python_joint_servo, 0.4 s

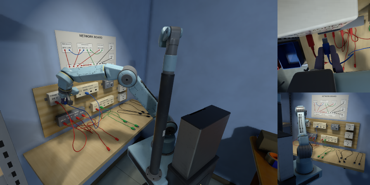R joints -64 34 -10 67 -29 68 20, 440 529 1137, 40 17 -90, 37 -93 -1, 15. Torso joints 505. Base. Camera -395 556 1496, 76 -54 -36, -56 -83 6
arm.servo_j([-1.119, 0.591, -0.173, 1.172, -0.504, 1.195, 0.352])
arm.gripper.move(0.015)
torso.move(0.505)
base.move(0.000, 0.000, 0.000)

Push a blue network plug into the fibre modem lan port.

arm.servo_j([-1.116, 0.591, -0.172, 1.169, -0.503, 1.198, 0.348])
arm.gripper.move(0.000)
